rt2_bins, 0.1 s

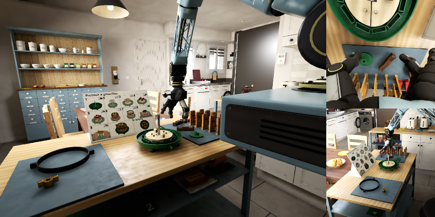R 720 -149 120, -1 0 -100, 100 -8 -1, 108, tips 0 -67 176, 30 124 157, 0 65 178, -30 124 157. Camera 8 475 360, 79 -58 -19, -59 -81 -2

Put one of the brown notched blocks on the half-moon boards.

0 133 114 128 128 128 163 42 128 127 128 128 128 128 128 130 128 128 128 128
